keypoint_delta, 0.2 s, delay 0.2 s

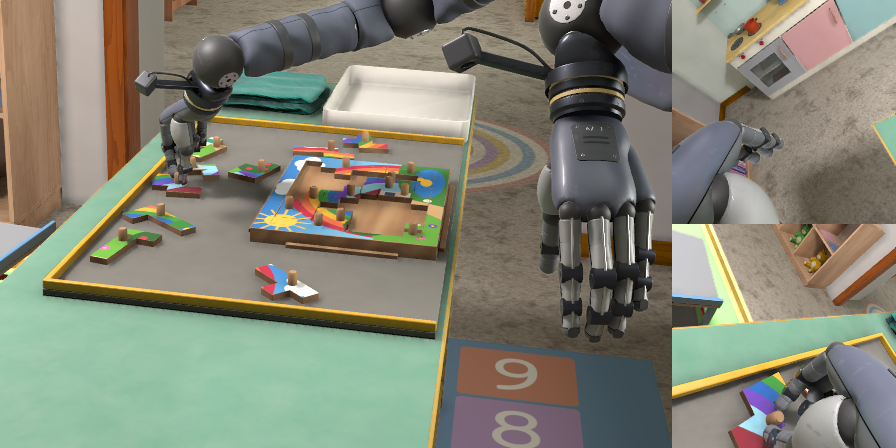R -213 560 1611, 0 100 0, -52 0 86, 6, tips 16 32 124, 16 63 125, 6 43 74, -10 40 66, -21 39 59. L 200 364 807, 0 100 0, -2 0 100, 96, tips 15 12 123, 21 -106 124, 4 -106 125, -13 -107 122, -28 -104 102. Base. Camera 595, 2 37 93, 100 -5 0

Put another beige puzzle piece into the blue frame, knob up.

R500500500497499506503499495t499504500i500494500m499500500r500500500l500500500 L500500500
